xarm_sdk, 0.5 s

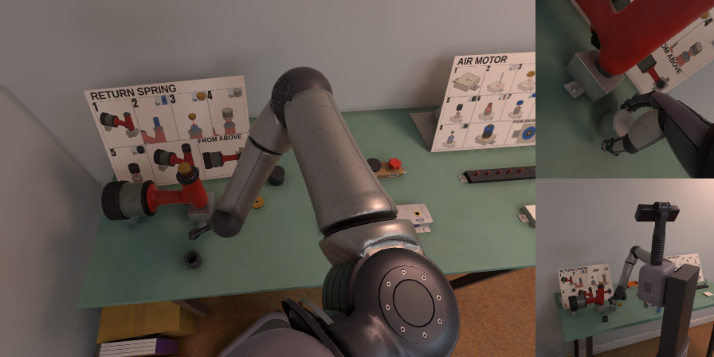R 428 -155 28, -2 -2 -100, 87 -50 0, 57, tips 13 4 105, 20 74 105, 5 75 106, -8 34 55. Base. Head -37 57. Camera 107 -44 715, 44 -33 -84, -60 -80 0
arm.set_servo_cartesian([427.6, -155.5, 27.8, -179.8, 1.7, 59.9])
arm.set_gripper_position(603)
arm.move_thumb(12.8, 4.3, 104.7)
arm.move_index(19.7, 73.6, 105.3)
arm.move_middle(4.9, 74.5, 105.8)
arm.move_ring(-8.2, 33.8, 54.9)
base.move(0.0, 0.0, 0.0)
head.move(-37.1, 56.7)

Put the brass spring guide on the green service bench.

arm.set_servo_cartesian([427.9, -155.1, 70.5, -179.8, 1.7, 59.9])
arm.set_gripper_position(718)
arm.move_thumb(12.8, -0.6, 104.7)
arm.move_index(19.8, 80.2, 105.4)
arm.move_middle(4.9, 80.3, 105.8)
arm.move_ring(-8.2, 34.4, 54.3)
head.move(-37.0, 56.6)
